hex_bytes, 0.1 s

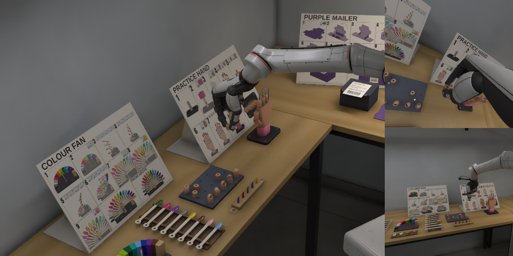R 59 1024 1731, 1 100 0, -65 1 76, 3, tips 21 48 176, 23 82 178, 10 63 89, -14 60 80, -31 59 73. Base. Camera 1200, -3 51 86, 100 6 0

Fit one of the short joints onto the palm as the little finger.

70183F7848018027ACFFF800800800800800800800800800800800800800800800800800800
